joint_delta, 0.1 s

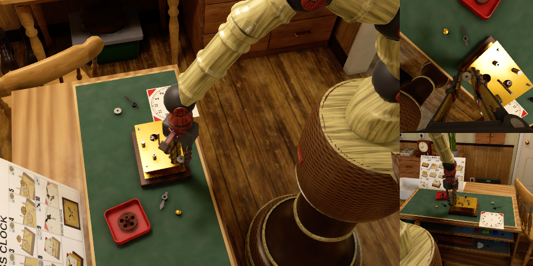R joints -4 22 38 89 0 31 122, 580 42 108, 0 0 -100, 88 -47 0, 23. Torso joints 385. Base. Camera 557 718 1220, -3 -57 -82, -100 1 3

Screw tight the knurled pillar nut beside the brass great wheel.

R500500499500500500805515 B500500500
